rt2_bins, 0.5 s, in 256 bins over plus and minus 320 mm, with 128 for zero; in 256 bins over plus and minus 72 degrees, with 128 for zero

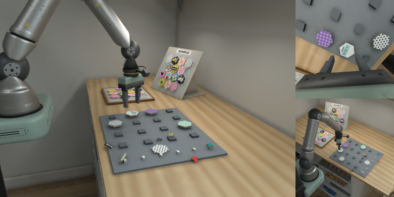R 475 7 885, 0 0 -100, -84 -55 0, 62. Camera 264 -941 1230, 27 91 -32, 96 -29 0

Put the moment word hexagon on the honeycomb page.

0 127 124 124 129 128 129 111
